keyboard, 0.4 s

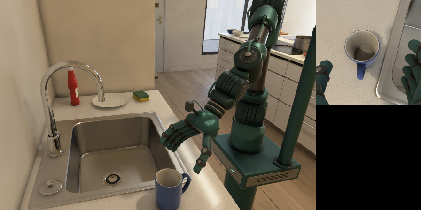R 77 429 579, -58 71 -39, -55 0 83, 115, tips 0 -68 145, 35 66 147, 12 66 147, -12 65 147, -35 66 147. Camera 1484, 0 42 91, 100 -1 0

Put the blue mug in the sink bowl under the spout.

> d5 f3 s7 q1
